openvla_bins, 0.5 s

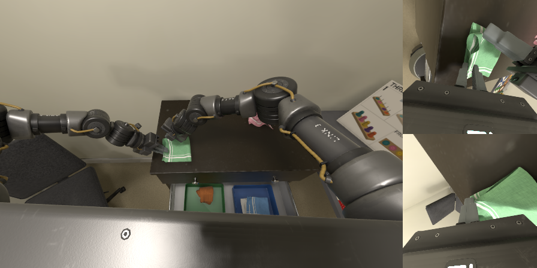R -161 9 744, -51 26 82, 75 59 28, 0. L -172 77 707, 59 38 71, 80 -41 -44, 12. Base. Camera 1051, 0 -54 -84

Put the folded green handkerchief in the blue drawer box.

127 127 128 128 128 128 1 114 122 115 128 128 128 27 128 128 128
